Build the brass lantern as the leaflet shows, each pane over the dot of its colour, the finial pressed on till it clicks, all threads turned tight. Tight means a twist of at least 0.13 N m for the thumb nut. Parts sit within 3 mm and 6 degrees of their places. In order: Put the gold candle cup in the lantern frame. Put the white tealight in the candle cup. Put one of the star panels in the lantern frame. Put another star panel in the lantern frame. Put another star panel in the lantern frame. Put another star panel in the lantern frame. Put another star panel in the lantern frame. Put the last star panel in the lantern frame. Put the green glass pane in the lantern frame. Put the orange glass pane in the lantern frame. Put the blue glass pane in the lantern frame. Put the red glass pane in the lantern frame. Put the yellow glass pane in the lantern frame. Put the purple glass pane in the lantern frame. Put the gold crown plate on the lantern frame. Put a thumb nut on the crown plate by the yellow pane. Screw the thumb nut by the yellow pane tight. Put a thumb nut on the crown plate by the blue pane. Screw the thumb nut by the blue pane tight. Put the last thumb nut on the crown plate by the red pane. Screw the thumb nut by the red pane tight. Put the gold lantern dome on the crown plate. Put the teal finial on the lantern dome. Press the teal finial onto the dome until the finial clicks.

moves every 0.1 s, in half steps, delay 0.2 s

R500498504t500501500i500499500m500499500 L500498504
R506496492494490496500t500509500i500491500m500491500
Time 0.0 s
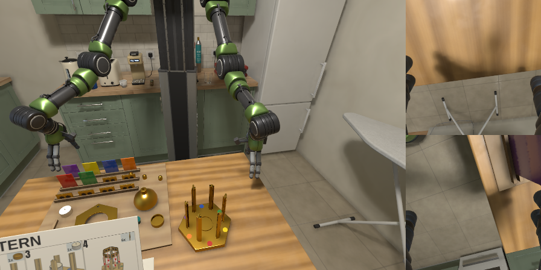C533 R353634413500600500496500400126t500425646i512574647m488574647e381550472 L553634404500600500504500600126t500575645i512426647m488426647e530550466

R511492474484476490500t500512500i500488500m500488500
R519484453474458485500t500511500i500489500m500489500
R522478439467444481500t500510499i500490499m500490499
R528470433461430479500t500511500i500489500m500489500
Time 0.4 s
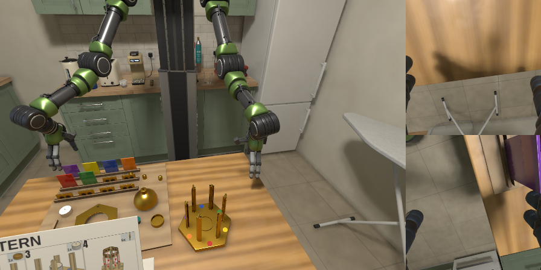C533 R354634410503600496503496400112t500435646i512563647m488563647e381551473 L553634404500600500504500600126t500575645i512426647m488426647e530550466

R532462431459420481500t500511500i500489500m500489500
R536450433458406483500t500512500i500488500m500488500
R538440437456392487500t500511500i500489500m500489500
R537430453460380493500t500505500i500496500m500496500
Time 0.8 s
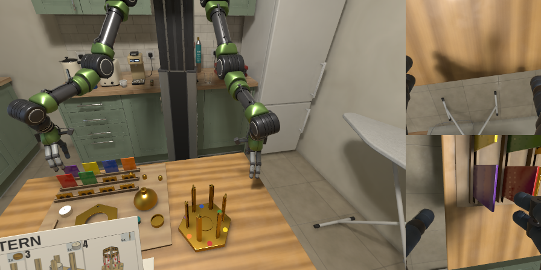C533 R360628397521595479543471414083t500449646i512549647m488549647e383553475 L553634404500600500504500600126t500575645i512426647m488426647e530550466

R535426471466372501500t500510499i500492499m500492499
R526422489474370511500t500503500i500496500m500496500
R516424506478368519500t500504500
R502424514485370528500t500517497i500486498m500486498
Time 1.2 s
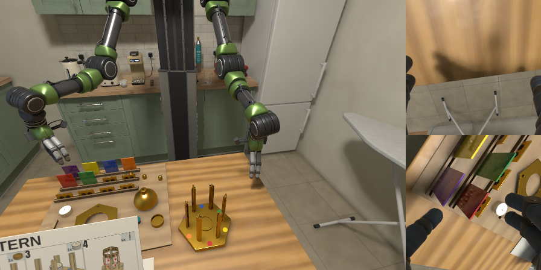C533 R366617391538590481584457466064t500459645i512540646m488540646e386557479 L553634404500600500504500600126t500575645i512426647m488426647e530550466

R488424518487372536500t500501500i500499500m500499500
R474420519491374546500
R460418519493378554500
R454420517497392556500
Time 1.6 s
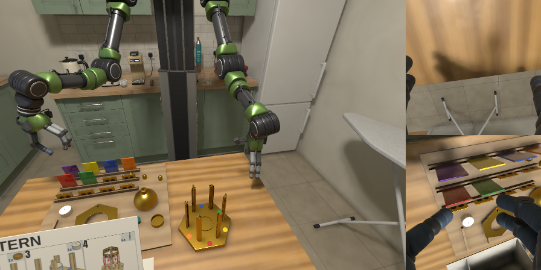C533 R365605393529596498590473534056t500464645i512536646m488536646e388560483 L553634404500600500504500600126t500575645i512426647m488426647e530550466

R456428513499412552500
R466446509499440540500
R480468505
R490486504500486510500
